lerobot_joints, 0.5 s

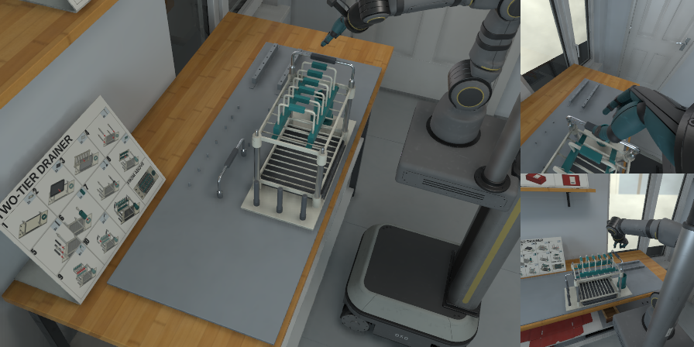R joints -9 -12 17 110 -37 72 140, 434 65 344, 57 15 -81, -1 -98 -18, 15, tips 13 20 104, 13 59 106, 5 36 62. Torso joints 577. Base. Camera 159 1238 1141, 25 -63 -74, -93 -36 0
{"j1.pos": -9.4, "j2.pos": -11.8, "j3.pos": 16.8, "j4.pos": 109.8, "j5.pos": -37.3, "j6.pos": 71.7, "j7.pos": 140.2, "grip.pos": 19, "thumb_x.pos": 12.8, "thumb_y.pos": 20.0, "thumb_z.pos": 104.3, "index_x.pos": 13.0, "index_y.pos": 58.8, "index_z.pos": 105.7, "middle_x.pos": 5.4, "middle_y.pos": 36.3, "middle_z.pos": 62.1, "t1.pos": 576.8, "forward.pos": 0.0, "left.pos": 0.0, "turn_left.pos": 0.0}

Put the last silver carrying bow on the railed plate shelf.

{"j1.pos": -9.4, "j2.pos": -11.8, "j3.pos": 16.7, "j4.pos": 107.6, "j5.pos": -36.9, "j6.pos": 73.4, "j7.pos": 138.8, "grip.pos": 18, "thumb_x.pos": 13.0, "thumb_y.pos": 19.7, "thumb_z.pos": 104.3, "index_x.pos": 13.0, "index_y.pos": 58.3, "index_z.pos": 105.7, "middle_x.pos": 5.4, "middle_y.pos": 36.4, "middle_z.pos": 62.3, "t1.pos": 576.8, "forward.pos": 0.0, "left.pos": 0.0, "turn_left.pos": 0.0}
